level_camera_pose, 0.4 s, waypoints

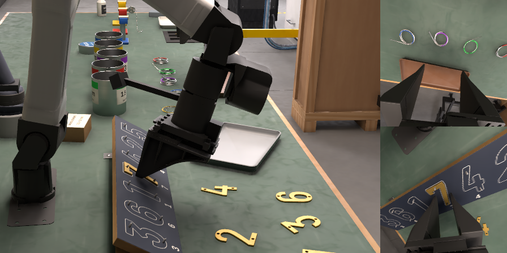R -62 425 906, -31 95 -10, 20 17 97, 28. L -15 367 1572, 6 100 -1, -11 2 99, 75. Camera 1337, 1 36 93, 100 -2 0
R484606477469595490520517597028 L496592643506600499489502599075

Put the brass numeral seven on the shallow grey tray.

R485606477470595491519515597000
